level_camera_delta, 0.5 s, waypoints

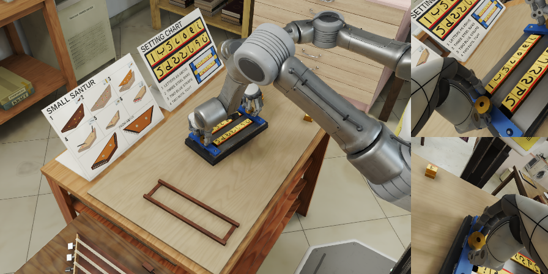R 162 947 1127, 1 100 0, 63 0 -77, 35, tips 14 25 134, 26 77 136, 7 76 135, -11 44 71. L -10 946 971, 4 100 3, 38 1 -93, 36, tips 14 -25 134, 25 -77 135, 7 -77 135, -11 -44 71. Base. Camera 1843, 0 70 72, 100 0 0

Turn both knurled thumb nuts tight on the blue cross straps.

R501500501500512501494t501503500i500495500m500496500r500500500 L501500501500510500496t501500500i500504500m500505500r500500500 B500500500
